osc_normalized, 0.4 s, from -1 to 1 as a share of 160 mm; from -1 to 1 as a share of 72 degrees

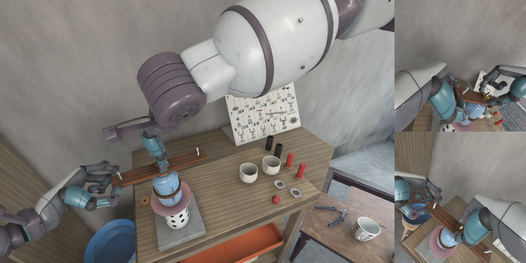R 718 62 324, -2 4 -100, 100 -6 -2, 13, tips 22 35 153, 24 83 155, 9 55 81. L 749 165 291, -25 -89 -37, -96 27 0, 19, tips 24 -31 133, 25 -85 135, 9 -56 78. Camera 374 142 652, 69 -41 -59, -57 -82 -10

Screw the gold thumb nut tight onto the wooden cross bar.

[-0.004, -0.006, 0.003, -0.002, 0.004, -0.300, 1.00, 0.000, 0.000, 0.000, 0.000, 0.000, 0.000, 0.000, 0.000, 0.000, 0.001, -0.001, 0.000, 0.000, 0.000, 0.000, 0.93, 0.000, 0.000, 0.000, 0.000, 0.000, 0.000, 0.000, 0.000, 0.000]
